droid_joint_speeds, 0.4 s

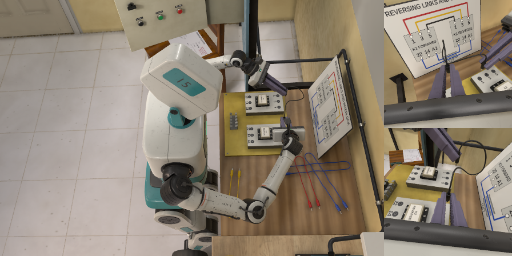R joints 55 6 -65 76 -96 51 -41, 475 206 119, 0 83 -55, 100 0 0, 10. L joints -16 43 23 127 -117 59 -10, 480 333 164, 78 -33 -54, -37 -93 4, 10. Torso joints 360. Base. Camera 256 -806 1708, -10 53 -84, 99 2 -11

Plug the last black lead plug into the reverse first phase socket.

[-0.11, 0.00, -0.04, -0.06, 0.00, -0.08, -0.13, 1.00, -0.31, -0.24, -0.08, -0.13, -0.08, -0.35, -0.44, 1.00, 0.000, 0.000, 0.000, 0.000]
